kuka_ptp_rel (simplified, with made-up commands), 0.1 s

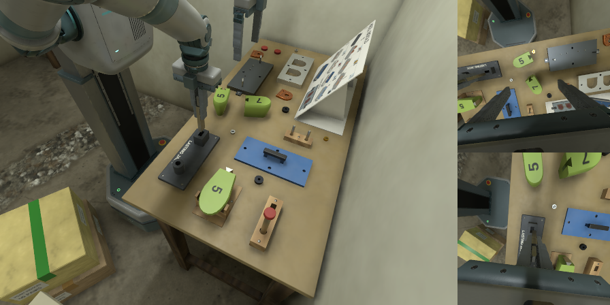R joints 123 17 -126 130 -79 52 9, 425 -69 951, 1 0 -100, 100 2 1, 12. L joints 97 42 -77 126 -75 101 -94, 463 177 1069, 0 0 -100, 1 100 0, 128. Torso joints 689. Base. Camera 756 -548 1477, -27 57 -78, 89 46 3

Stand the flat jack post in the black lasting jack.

R: PTP_REL {A1 -0.11, A2 -0.07, A3 -0.11, A4 0.03, A5 -0.26, A6 -0.09, A7 0.20}
R: GRIP(0.0)
L: PTP_REL {A1 0.00, A2 0.03, A3 0.01, A4 0.08, A5 0.00, A6 -0.02, A7 0.04}
